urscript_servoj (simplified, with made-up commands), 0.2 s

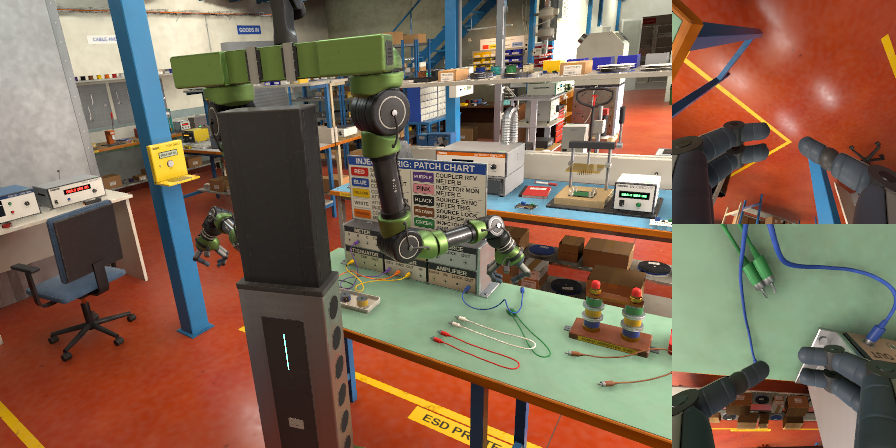R joints 43 1 90 -21 -56 -121, 424 -543 81, 27 4 -96, -1 100 4, 27, tips 0 -23 129, 12 21 130, -12 22 130. L joints 52 -10 106 -31 -66 -106, 302 560 113, 25 11 -96, -42 91 0, 27, tips 0 22 130, 12 -22 131, -12 -21 131. Torso joints 816. Base. Camera -1106 -548 838, 88 35 -33, 34 -94 -9
right: servoj([0.7458, 0.0117, 1.5689, -0.3744, -0.9757, -2.1086])
right: rq_move(200)
right: set_thumb([0.000, -0.023, 0.129])
right: set_index([0.012, 0.021, 0.130])
right: set_middle([-0.012, 0.022, 0.130])
left: servoj([0.9076, -0.1743, 1.8419, -0.5454, -1.1517, -1.8493])
left: rq_move(201)
left: set_thumb([0.000, 0.022, 0.130])
left: set_index([0.012, -0.022, 0.131])
left: set_middle([-0.012, -0.021, 0.131])
set_torso([0.816])
set_base([0.000, 0.000, 0.0000])

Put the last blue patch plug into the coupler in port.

right: servoj([0.7268, 0.2046, 1.2958, -0.4048, -0.8622, -2.0946])
right: set_thumb([0.000, -0.022, 0.129])
right: set_index([0.012, 0.022, 0.131])
right: set_middle([-0.012, 0.023, 0.130])
left: set_thumb([0.000, 0.023, 0.130])
set_base([0.000, 0.000, 0.0001])
